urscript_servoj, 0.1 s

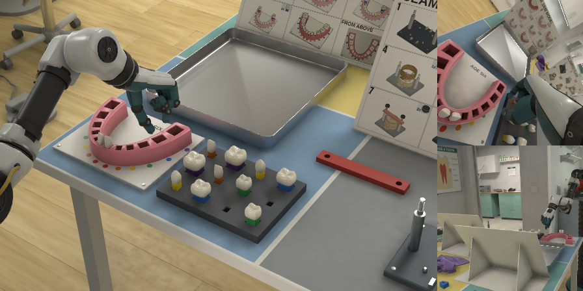R joints 23 17 91 -3 -80 10, 537 -407 96, -6 -21 -98, 96 -29 1, 14, tips 15 27 124, 15 67 125, 7 44 74, -10 40 66, -22 39 59. Torso joints 412. Base. Camera -440 -964 884, 73 32 -60, 39 -92 -2
servoj([0.4060, 0.3035, 1.5884, -0.0570, -1.3973, 0.1763])
rq_move(219)
set_thumb([0.015, 0.027, 0.124])
set_index([0.015, 0.067, 0.125])
set_middle([0.007, 0.044, 0.074])
set_ring([-0.010, 0.040, 0.066])
set_little([-0.022, 0.039, 0.059])
set_torso([0.412])
set_base([0.000, 0.000, 0.0000])

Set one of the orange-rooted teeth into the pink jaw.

servoj([0.4766, 0.3826, 1.4216, -0.0049, -1.2891, 0.0757])
set_thumb([0.015, 0.026, 0.124])
set_ring([-0.010, 0.040, 0.065])
set_little([-0.021, 0.040, 0.059])
set_base([0.000, 0.000, -0.0001])
